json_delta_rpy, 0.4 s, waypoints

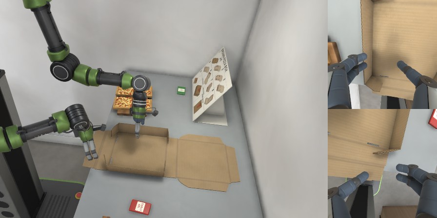R 334 -41 896, 26 -16 -95, 29 -93 24, 56, tips 0 -37 135, 12 36 136, -12 36 136. L 507 128 905, 2 11 -99, -1 -99 -11, 66, tips 0 42 144, 12 -42 146, -12 -42 145. Base. Camera 599 -809 1828, 1 77 -64, 99 6 9

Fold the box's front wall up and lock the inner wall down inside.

{"right": {"position": {"x": -38.8, "y": 27.0, "z": 1.6}, "rotation": {"roll": -10.6, "pitch": -3.3, "yaw": 18.4}, "grip": 0.49, "thumb": {"thumb_x": 0.0, "thumb_y": -2.9, "thumb_z": 4.8}, "index": {"index_x": 0.0, "index_y": 3.0, "index_z": 4.8}, "middle": {"middle_x": 0.0, "middle_y": 3.4, "middle_z": 4.5}}, "left": {"position": {"x": -12.8, "y": 29.9, "z": -29.7}, "rotation": {"roll": 6.5, "pitch": 1.2, "yaw": 0.1}, "grip": 0.47, "thumb": {"thumb_x": 0.0, "thumb_y": -3.3, "thumb_z": -7.9}, "index": {"index_x": 0.0, "index_y": 4.6, "index_z": -8.1}, "middle": {"middle_x": 0.0, "middle_y": 4.8, "middle_z": -8.2}}, "base": {"forward": 0.2, "left": 0.0, "turn_left": 0.0}}
